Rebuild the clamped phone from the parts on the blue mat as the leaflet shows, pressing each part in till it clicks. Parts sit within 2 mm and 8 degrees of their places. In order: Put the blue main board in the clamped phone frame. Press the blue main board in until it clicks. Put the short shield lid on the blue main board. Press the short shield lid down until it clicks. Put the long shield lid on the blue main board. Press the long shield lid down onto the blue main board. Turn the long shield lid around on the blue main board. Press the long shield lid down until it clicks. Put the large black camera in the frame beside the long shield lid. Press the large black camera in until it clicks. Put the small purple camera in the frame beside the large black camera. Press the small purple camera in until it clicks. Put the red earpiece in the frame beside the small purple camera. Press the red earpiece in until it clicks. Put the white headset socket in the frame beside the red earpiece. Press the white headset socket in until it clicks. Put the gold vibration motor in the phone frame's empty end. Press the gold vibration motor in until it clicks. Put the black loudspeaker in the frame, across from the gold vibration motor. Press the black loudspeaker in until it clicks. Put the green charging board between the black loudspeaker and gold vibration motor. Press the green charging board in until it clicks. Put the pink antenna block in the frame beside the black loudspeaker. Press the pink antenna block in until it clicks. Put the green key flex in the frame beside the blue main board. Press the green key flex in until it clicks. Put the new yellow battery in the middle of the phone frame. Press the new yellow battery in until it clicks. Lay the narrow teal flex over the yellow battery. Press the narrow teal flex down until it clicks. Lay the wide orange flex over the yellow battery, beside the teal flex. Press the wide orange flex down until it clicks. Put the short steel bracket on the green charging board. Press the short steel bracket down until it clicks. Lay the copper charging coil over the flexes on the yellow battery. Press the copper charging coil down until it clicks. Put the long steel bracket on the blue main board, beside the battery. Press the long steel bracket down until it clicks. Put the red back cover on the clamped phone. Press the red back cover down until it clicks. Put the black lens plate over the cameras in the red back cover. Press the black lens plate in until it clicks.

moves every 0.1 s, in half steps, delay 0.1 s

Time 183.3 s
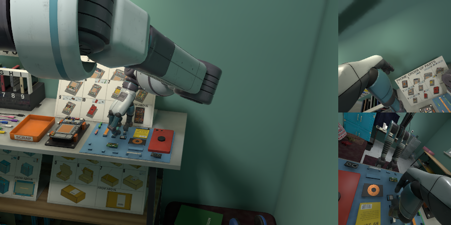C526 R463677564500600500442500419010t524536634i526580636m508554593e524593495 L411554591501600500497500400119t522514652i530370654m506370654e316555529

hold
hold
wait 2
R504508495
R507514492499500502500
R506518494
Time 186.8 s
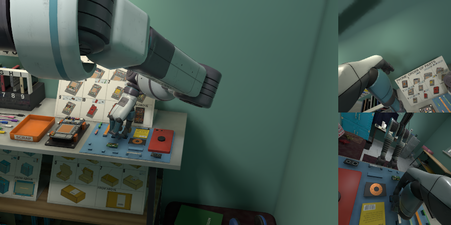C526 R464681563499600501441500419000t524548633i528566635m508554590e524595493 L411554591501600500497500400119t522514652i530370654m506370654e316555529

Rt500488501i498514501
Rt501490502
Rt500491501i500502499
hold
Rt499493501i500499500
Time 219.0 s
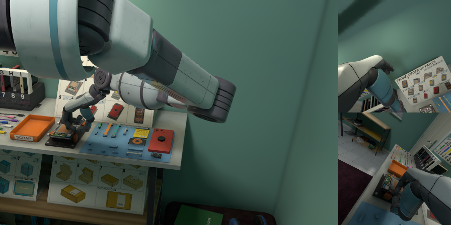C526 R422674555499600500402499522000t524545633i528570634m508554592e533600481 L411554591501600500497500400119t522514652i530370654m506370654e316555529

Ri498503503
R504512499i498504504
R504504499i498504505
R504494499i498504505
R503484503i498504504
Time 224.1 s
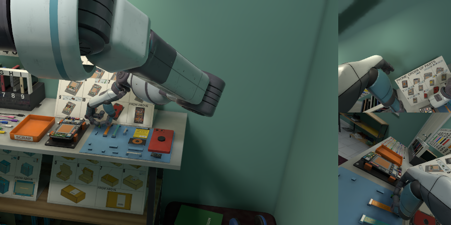C526 R439680581500600501402500522000t524547633i527568636m508554592e526599488 L411554591501600500497500400119t522514652i530370654m506370654e316555529

Rt501504498m500500496
Ri500496498m500500496
R500494500m500500496
R500482500m500500496
R499468498
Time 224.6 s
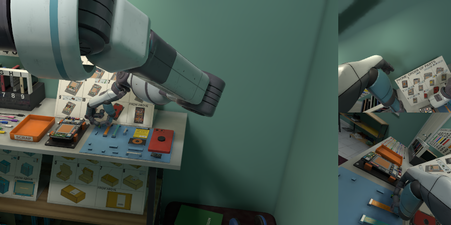C526 R439679581500600501402500522000t524547633i527568636m508554586e526599488 L411554591501600500497500400119t522514652i530370654m506370654e316555529

R492458493m500500497
R477460480
R457472464
R445486454
R441494453e501502496
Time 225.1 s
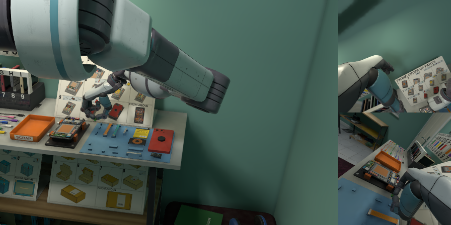C526 R432670575500600501402500522000t524547633i527568636m509554582e529597488 L411554591501600500497500400119t522514652i530370654m506370654e316555529

R446500457e499502498
R455504461
R469510472
R480514483
R488512490
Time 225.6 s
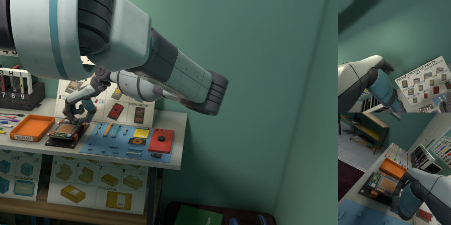C526 R421671566500600501402500522000t524547633i527568636m509554582e527599487 L411554591501600500497500400119t522514652i530370654m506370654e316555529

R495508496
hold
hold
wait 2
R500502500500498500500
R502504501499494502500
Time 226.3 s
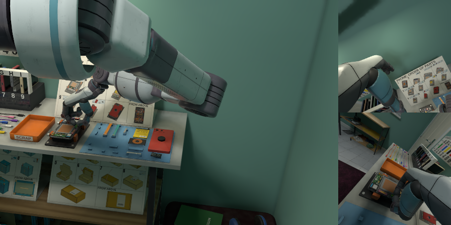C526 R420672565500600500402500521000t524547633i527568636m509554582e527599487 L411554591501600500497500400119t522514652i530370654m506370654e316555529

R500504500
R500504500500498500500
hold
R500502500
R500502500
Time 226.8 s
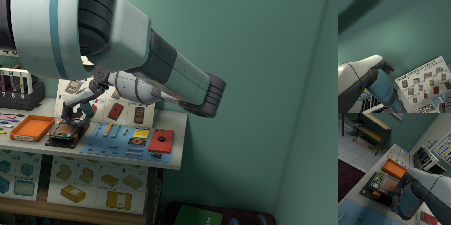C526 R420673565499600500402499519000t524547633i527568636m509554582e527600487 L411554591501600500497500400119t522514652i530370654m506370654e316555529

hold
hold
Rt500503499i501497499m500501499
Rt500501500i500499500m500501500
Rt500499500i500501500m500499500
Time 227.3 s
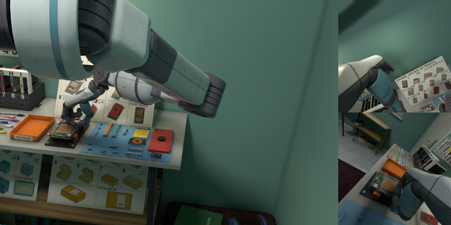C526 R420673565499600500402499519000t524547633i527568636m509555581e526600487 L411554591501600500497500400119t522514652i530370654m506370654e316555529

Rm500499501
Rt500498500i500502500
Ri499503500m500500504
Rm500500507
Rm500500508
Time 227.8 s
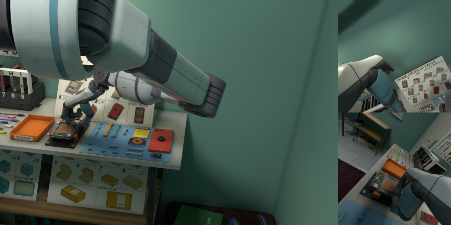C526 R420673565499600500402499519000t524545634i527570636m509554583e526600487 L411554591501600500497500400119t522514652i530370654m506370654e316555529

Rm500500506
R500498500
R500496500m500501502
R500492500m500501502
R502490501
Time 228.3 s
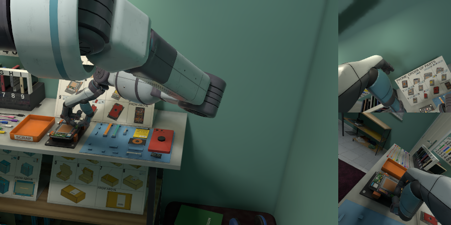C526 R420673565500600500402499519000t524545634i527572636m509554592e527600487 L411554591501600500497500400119t522514652i530370654m506370654e316555529

R515492500t500501500m500500501
R525498501
R519504499
R506508500
R500512500
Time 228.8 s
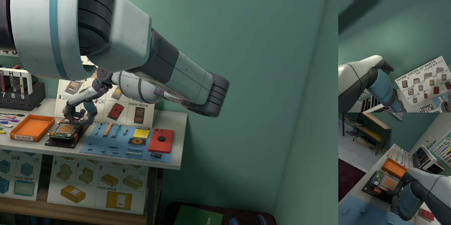C526 R424672565499600500402499519000t524546633i527572636m509554593e529599486 L411554591501600500497500400119t522514652i530370654m506370654e316555529

R499514502
R502518501
R502520499i500501501
R504520499
R504516499i499502503
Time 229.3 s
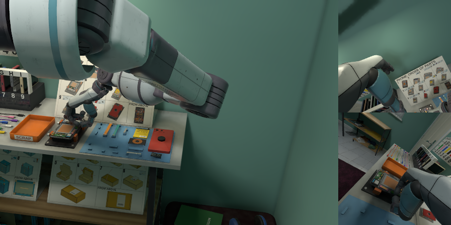C526 R423673565499600501402499519000t524546633i527570633m509554593e528600486 L411554591501600500497500400119t522514652i530370654m506370654e316555529

R505508497
R504498499i499503504
R505488506i499503504
R506480514
R506476529i500501501
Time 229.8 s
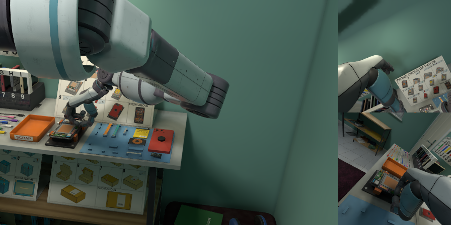C526 R424672566499600500402499519000t524546634i527573637m509554593e528599486 L411554591501600500497500400119t522514652i530370654m506370654e316555529

R506484535i500499499
R503494524i500498498
hold
Ri500499499
hold
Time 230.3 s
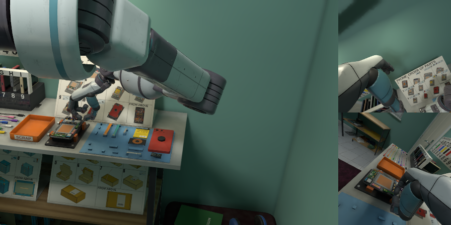C526 R425669572499600500402499519000t524546634i527572636m509554593e527598489 L411554592501600500497500400119t522514652i530370654m506370654e316555529

hold
hold
hold
hold
hold
R513500498500504500500t500496500i500503500e512492495
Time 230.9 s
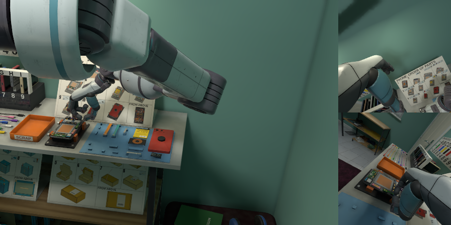C526 R425669571500600500402499519000t524546634i527571636m509554593e527598489 L411554591501600500497500400119t522514652i530370654m506370654e316555529

R528500496500508500500t500493500i499507500e525490487
R544500494500514500500t500490500i499510500e535490475
R555502492500520500500t500491501i499509500
R569498492500530500500t500494500
R583502488500540500500
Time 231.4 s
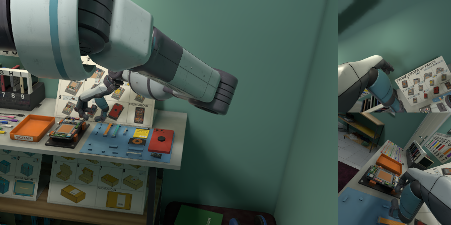C526 R437669570500600500406500535014t524534634i526583636m509554593e537595481 L411554591501600500497500400119t522514652i530370654m506370654e316555529

R595502483500552500500
R603500483500560500500
R608500483502566501500
R608500483502570501500
R608500483500570500500
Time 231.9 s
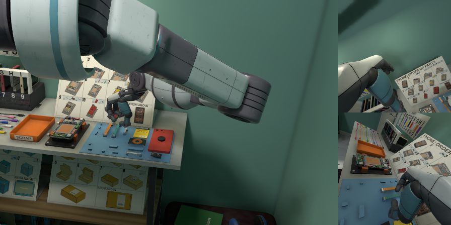C526 R465669565500600500440500580015t524534633i526583636m509554593e553591460 L411554591501600500497500400119t522514652i530370654m506370654e316555529

R608502483501568498500
R606502482501566498500e531490438
R603502483501560498500e526486447
R594502485501550498500
R584504486501540498500
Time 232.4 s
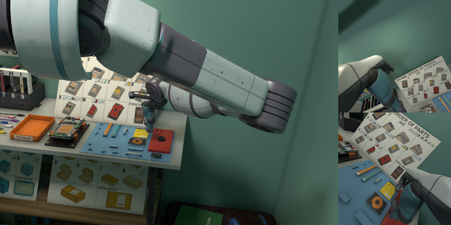C526 R491669561499600500489500599015t524533633i526583636m509554593e561588446 L411554591501600500497500400119t522514652i530370654m506370654e316555529

R569512487499530498500
R550518492499520498500
R530522497501510498500
R515524498501504498500
R505516497
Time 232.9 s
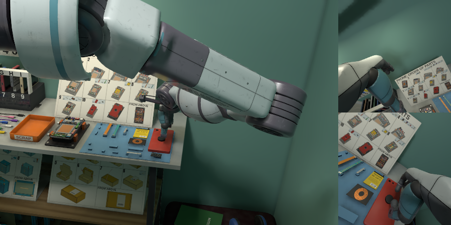C526 R505673559500600500510500600015t524533633i526583636m509554593e563587439 L411554591501600500497500400119t522514652i530370654m506370654e316555529

hold
R500500500
hold
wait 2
R496506501
R491514501498500499500
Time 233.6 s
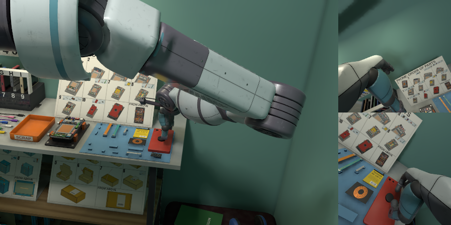C526 R505674558500600500510500600015t524533633i526583636m509554593e563587439 L411554591501600500497500400119t522514652i530370654m506370654e316555529

R492518500
R494516500
R498514501
R500510500
R500508500
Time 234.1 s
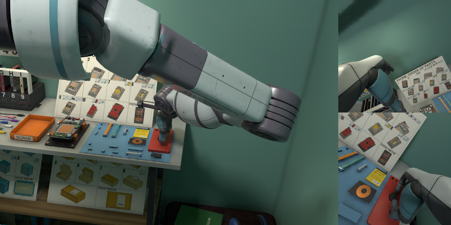C526 R503678559500600499510501600015t524533633i526583636m509554593e561590440 L411554591501600500497500400119t522514652i530370654m506370654e316555529

R500506500
hold
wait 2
Rt500504500i500496500
Rt500505500i500495500
Ri501495500
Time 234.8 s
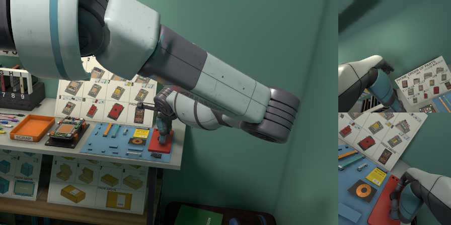C526 R503679559500600499510501599014t524534633i526582636m509554593e561591440 L411554591501600500497500400119t522514652i530370654m506370654e316555529

Rt500499499i500499499
Rt500500498i500497498m500500499
Rt500502498m500500496
Ri501497499
Rm500500496
Rm500500496
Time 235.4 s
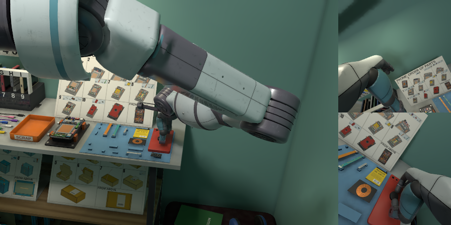C526 R503679559500600499510501599010t524536632i526579635m509555589e561591440 L411554591501600500497500400119t522514652i530370654m506370654e316555529

Rt500503499i500497499m500500496
hold
R502498501
R508492500m500500499
R514492502
